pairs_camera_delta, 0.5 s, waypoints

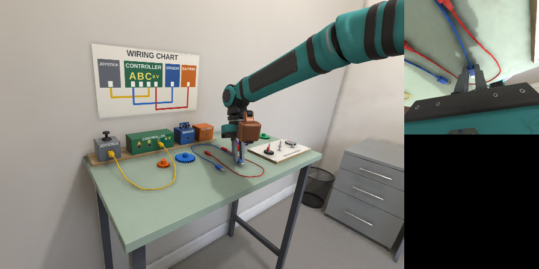R 133 84 731, 3 100 -4, 96 -2 27, 14. Camera 328, 7 -94 -32

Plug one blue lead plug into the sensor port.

position x=-19 y=-61 z=-9 rotation rx=-2.8 ry=+38.9 rz=+13.4 grip=-14
